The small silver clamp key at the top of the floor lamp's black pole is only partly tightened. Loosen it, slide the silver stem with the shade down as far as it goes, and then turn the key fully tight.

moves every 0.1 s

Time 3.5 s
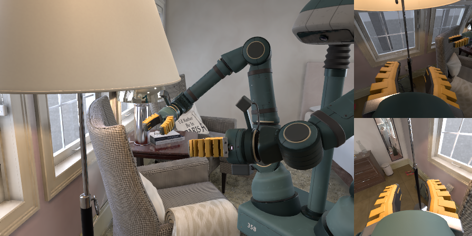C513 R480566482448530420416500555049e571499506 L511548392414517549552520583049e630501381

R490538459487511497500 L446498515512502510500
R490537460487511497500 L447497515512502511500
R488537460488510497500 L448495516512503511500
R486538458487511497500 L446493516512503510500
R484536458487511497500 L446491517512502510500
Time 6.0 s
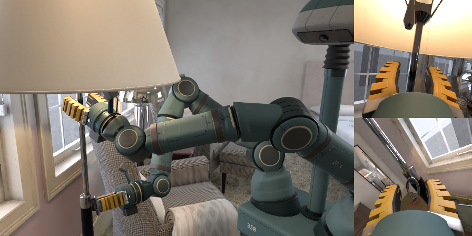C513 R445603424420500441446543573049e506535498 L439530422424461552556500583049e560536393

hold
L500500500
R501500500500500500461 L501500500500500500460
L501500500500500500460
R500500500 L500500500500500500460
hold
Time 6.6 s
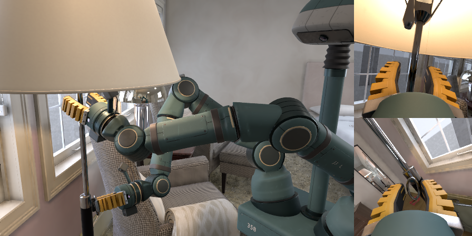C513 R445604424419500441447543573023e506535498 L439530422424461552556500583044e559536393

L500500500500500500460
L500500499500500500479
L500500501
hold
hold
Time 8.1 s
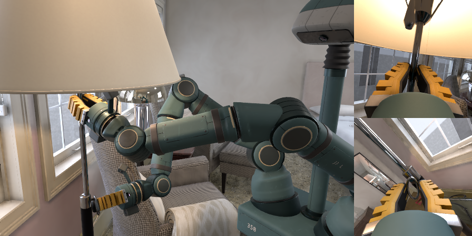C513 R446603424419500441451557566022e506535499 L439530422424461552556500583010e560536393

R501498498485500488500
R501497498484500488500
R501497498484500488500
R501497498485500489500
R501497498486500489500
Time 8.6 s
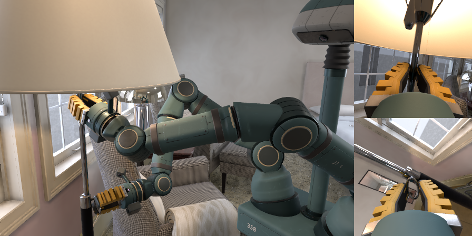C513 R447602423419500441466581547022e505537502 L439530422424461552556500583010e560536393

R501497498485500489500
R501497499485500489500
R501497499485500489500
R500497499485500489500e498506509
R500497499485500489500
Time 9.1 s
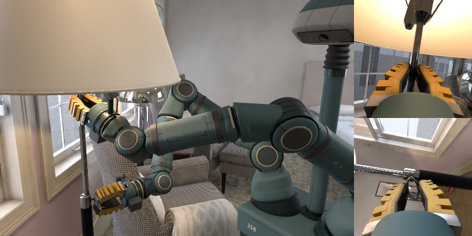C513 R447600422419500441483596523022e505539506 L439530422424461552556500583011e560536393

R500497499486500489500
R500497499488500490500
R500498500491500493500
R500499500495500497500
R500499500498500499500
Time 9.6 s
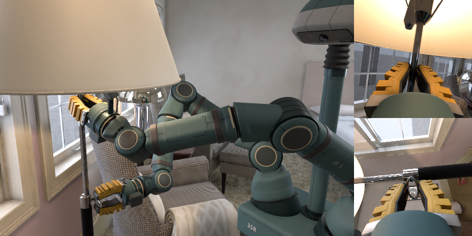C513 R447599422419500441496600505022e505540509 L439530422424461552556500583011e560536393

hold
hold
L500504501
L500512501
L500523501
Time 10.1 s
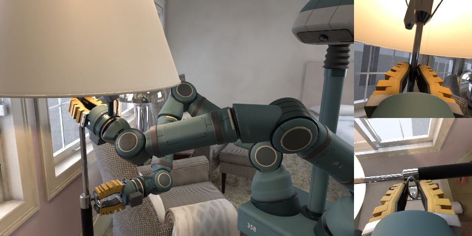C513 R447599422419500441497600505022e505540509 L439533422424461552556500583010e559537392

L500529501
L499533501
L499533501
L500533501
L500532501e493512500
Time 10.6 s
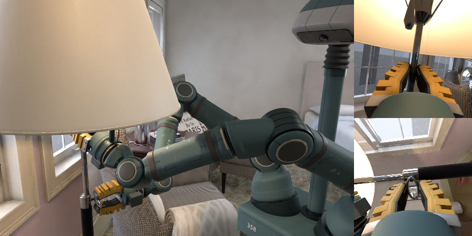C513 R447599422419500441497600505022e505540509 L439549422424460552556500583010e556542390

L500530501e493511501
L500525501e494510501
L500520501
L500517501
L500512501
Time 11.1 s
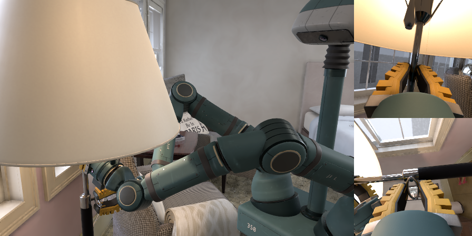C513 R447599422419500441497600504022e505540509 L439562422424461552556500583010e553548390

L500508501
hold
L499507501
hold
hold
R500500500503500502500
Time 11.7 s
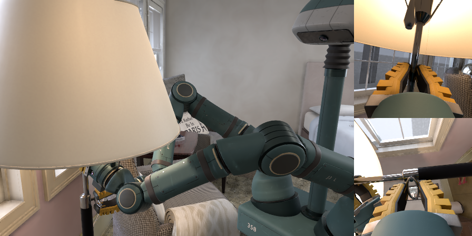C513 R447599422419500441497600504022e505540509 L439563422424460552556500583010e553548390

R500501500506500505500
R500502500511500508500
R499503500514500511490
R499503500515500512500
R499503500515500512500
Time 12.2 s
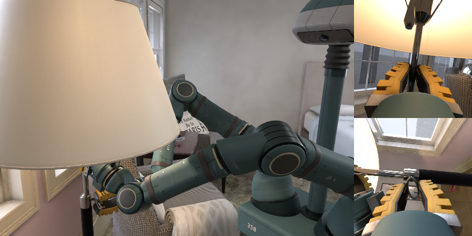C513 R447600423420500441483596523022e505539506 L439563422424460552556500583010e553548390

R499503501516500512500
R499503501516500512494
R498503501516500512500
R498503501515500512495
R498502501515500511500
